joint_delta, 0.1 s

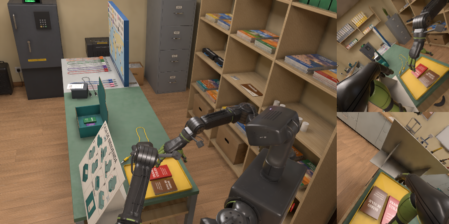R joints 94 42 -92 112 83 -53 17, 458 -53 1008, 1 1 -100, 56 83 1, 96, tips 15 -24 116, 21 117 117, 4 118 118, -13 119 114, -29 115 94. L joints 89 64 -56 122 94 -68 17, 428 162 1173, 17 -19 -97, -69 68 -26, 92, tips 15 7 124, 21 -97 127, 4 -102 125, -13 -102 122, -28 -100 105. Torso joints 426. Base. Camera -92 778 1899, 50 -69 -52, -78 -62 7

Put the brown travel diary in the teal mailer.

R458470468475444539511500t500499499i500502500m500501500r500500500l500500500 L500500500501500500500501t500499500i500496499m500500500r500500500l500498500 B500500500
